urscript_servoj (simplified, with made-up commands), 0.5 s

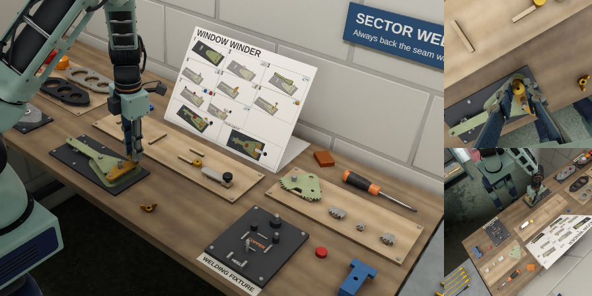R joints 24 39 44 119 -44 40 -118, 440 87 72, 0 0 -100, -22 -97 0, 24. Torso joints 428. Base. Camera -213 -705 798, 65 50 -58, 63 -77 4
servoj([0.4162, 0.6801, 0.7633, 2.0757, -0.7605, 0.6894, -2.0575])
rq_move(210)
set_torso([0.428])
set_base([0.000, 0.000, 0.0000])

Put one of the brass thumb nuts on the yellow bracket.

servoj([0.4002, 0.6962, 0.7433, 2.0769, -0.7810, 0.6713, -2.0401])
rq_move(226)
